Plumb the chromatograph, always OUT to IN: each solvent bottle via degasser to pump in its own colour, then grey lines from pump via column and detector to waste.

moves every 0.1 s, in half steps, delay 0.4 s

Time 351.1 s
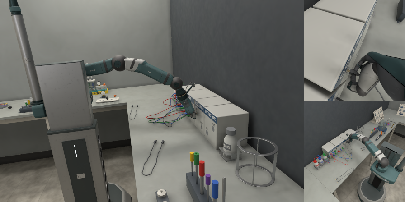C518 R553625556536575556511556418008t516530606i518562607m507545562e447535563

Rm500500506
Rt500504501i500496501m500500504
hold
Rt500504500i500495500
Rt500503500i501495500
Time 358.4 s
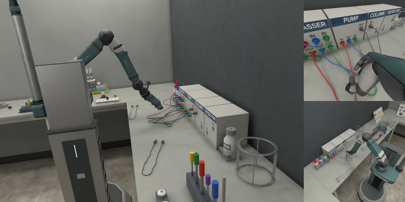C518 R495628612512580559576531442013t518527606i518567608m506543574e428499589

R441522597496464489500
R441522597495464487500
R439522597495464487500
R441520599495464487500
R439522599495464487500
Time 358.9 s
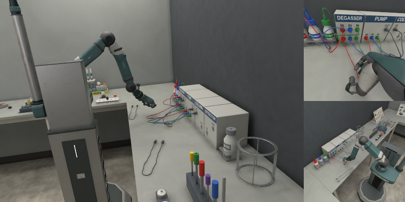C518 R480633637501583556593519469013t518527606i518567608m506543574e426503604

R441522597497464486500
R444520590497466486500
R455516572498474490500
R467510551501482494500
R481506528
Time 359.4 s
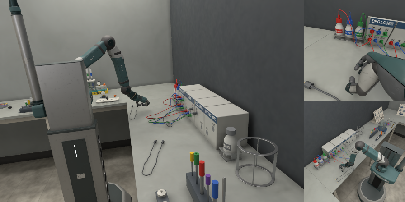C518 R465639661494586551600507501013t518527606i518567608m506543574e422509619

hold
R498498502500500500500
hold
R499500504500498500500
R495506525500496500500
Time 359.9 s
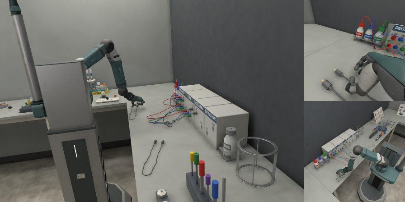C518 R456643674491587549598500518013t518527606i518567608m506543574e419513626

R490512545500492500500
R488516553500490500500
R489520547500492500500
R491522530500494500500
R496524511
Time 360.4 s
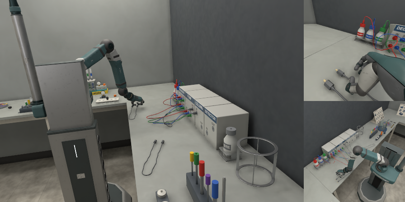C518 R456643678490587549598500520013t518527606i518567608m506543574e418514628

R498516502
hold
hold
hold
R500502500i499501500
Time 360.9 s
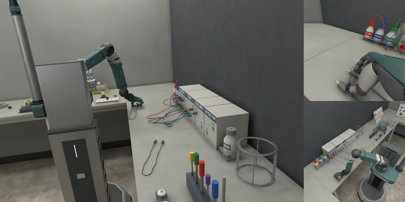C518 R453649685487587548597500525014t518527606i518567608m506543574e417520632

R500504500t500505500i500495500
hold
hold
Ri501495500
Ri501495500
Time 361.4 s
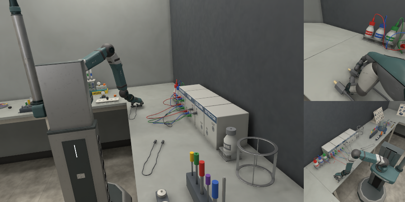C518 R453649686487587548597500525013t518527606i517567608m506543574e417520632

Rt499502500i500495500
Rt499502498i500497498
Rt501512494i502489493m500500498
Rt502520488i504482487m501500497
Rt503521488i505481487m501500497
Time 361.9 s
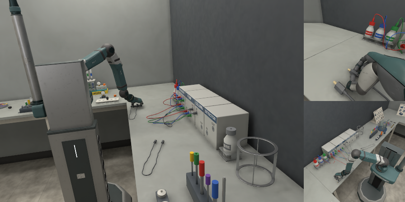C518 R453649686487587548597500525005t518532606i518560608m506543574e417520632

Rt503521489i504481489m500500497
Rt503517492i503485492m500500497
Rt502513494i502488494m500500497
Rm500500497
Rt503515492i502485492m500500497
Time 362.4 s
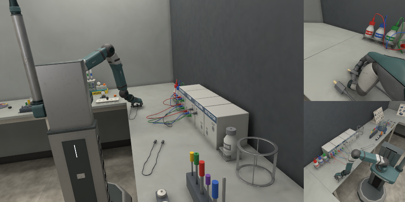C518 R453649685487587548597500525001t518534604i519558606m507543570e417520632

Rt503517490i500483490m500500497
R500494500t504520488i502481488
R500476500t504522486i504480486m500501498
R502456502t504519488i504482488
R506442501t503515491i503485491m500501498
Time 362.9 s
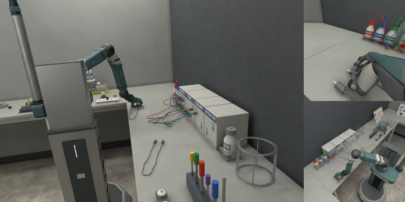C518 R453649685487587548597500525001t517535605i520558607m507543566e417520632

R514436501500502500500t502511494i502489494m500501498
R529428505500504500500t502509496i502491496
R538430505500504500500
R534444506500504500500
R521464504
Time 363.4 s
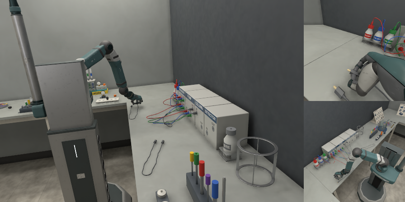C518 R454640686488587548597500525001t518535605i519558607m507544562e414511628

R511482502500502500500
hold
hold
hold
B498500500
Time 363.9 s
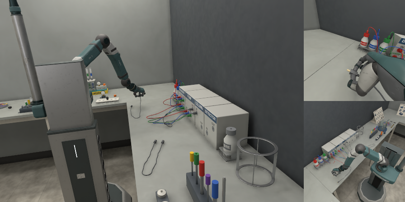C518 R461626687489587549598500522002t518534606i520558607m507545561e412503623

B490500500
B477500501
B463500501
B452500501
B443500501
B438500502
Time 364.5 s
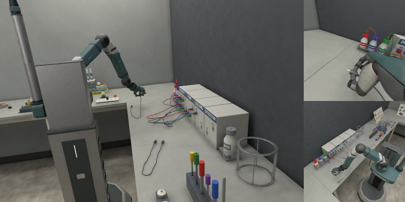C518 R462626685489587549598500522002t518534606i520558607m507545561e413503619

Rt503510494m500500501 B435500502
B436500502
B439500502
B447500502
B457500501
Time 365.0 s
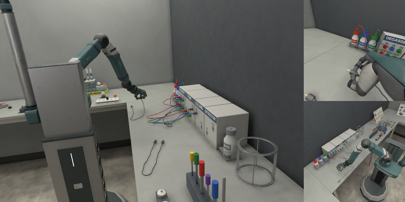C518 R466626658489587549598500522002t518534606i520558607m507545561e417503591

B469500501
B482500500
hold
hold
hold
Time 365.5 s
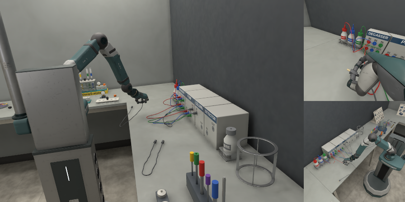C518 R470625631489587549597500523002t519534606i520558607m507545562e421503565

hold
hold
hold
hold
R513502481501508504500
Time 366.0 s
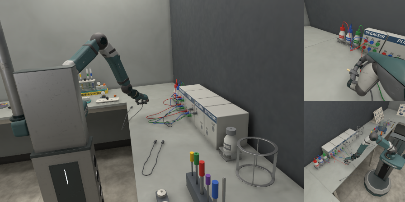C518 R470626628489587549597500523002t519534606i520558607m507545562e421503564

R529502462502516510500
R545504445503526514500
R552506433505532515500
R557506424505534517500
R559506424505536517500
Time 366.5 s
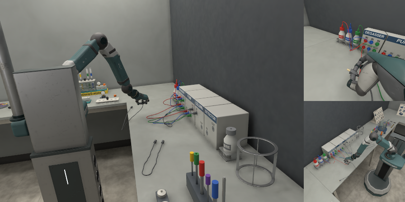C518 R472626626489586549598502519002t519534606i520558607m507545562e423503562

R559506424505536517500t502510495i501491495
R559506424505534515500
R559506424505534515500
R558506422505536515500
R558508422505536515500
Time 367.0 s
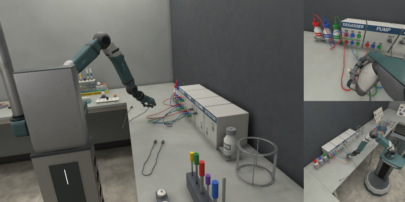C518 R486627609492582556598516491002t519534606i520558607m507545562e429503554

R558508422507536515500
R558508422507536515500t502511494i501490494
R558510422507536513500t502510495i501491495
R558512422507536513500t499511495i501489495
R558514422507536513500
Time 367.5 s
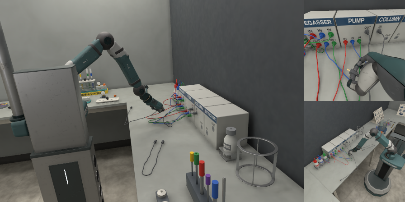C518 R501629590499578562587531462003t519534606i520558607m507545562e436504545

R558514422507536513500i501489494
R558516420507536513500t501513493i502487493
R558516420507536513500t502513494
R558516420508536513500t502512494i502489494
R560516419508536513500i501489494
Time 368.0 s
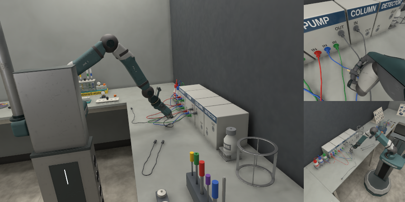C518 R516632571510575566566544439002t517534606i519558607m507545562e443509536

R560516417508536511500t503514492i502486492
R560518417508536511500t503517491i503484491
R560516421508536511500t504519489i503482489
R561512437506528509500i504483489
R561508458503520507500t503516491i503485491
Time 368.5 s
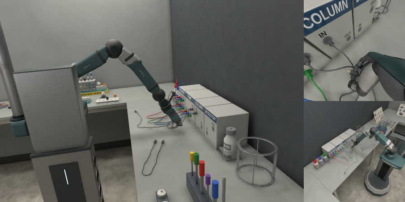C518 R532636551523572565537555426002t516534606i520557607m507545562e450517527

R556504481503510504500t502512494i502489494m500500499
R544502494
R526500499t503512494m500501500
Rm500500501
hold
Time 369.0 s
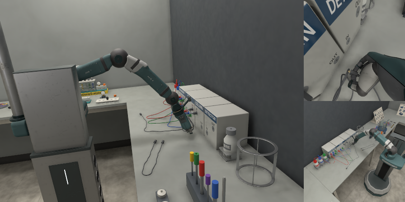C518 R548639536533571562513561422002t516534606i519557608m507545562e456529521

hold
R504498501501502506500
R511498502500504510500
R514498501500504512500
R513498502500504512500
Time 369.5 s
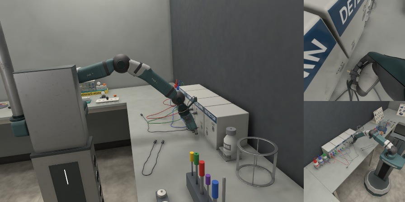C518 R552639536533571562513561422002t516534606i518557608m507545563e457533521

R513498502
R513500502
R511500502
R509500502
R506498501
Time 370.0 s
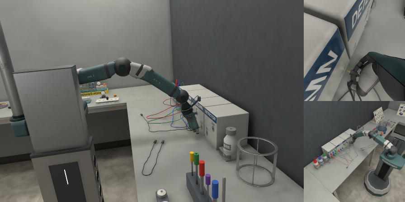C518 R555639536529574561505563422002t516534606i518557608m507545563e458539521

Rt503514493i503487493
Rt503516491i503485491
Rt504519489i504483489
Rt504522486i504480486
R506500501t505524484i505478484
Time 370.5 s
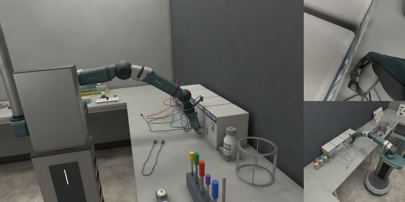C518 R557639536529574561505563422002t516534606i518557608m507545563e459542521

R511498502i505477483
R513498502t505524484
R513498502
R511496502
hold
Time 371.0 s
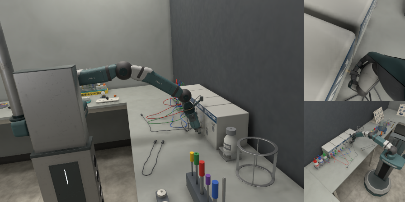C518 R557639536529574561505563422001t515535606i519557608m507545563e459543521

hold
hold
R504498501t505515492i503485491
R502500502t501503499i501497499
Rt500498500i500501500
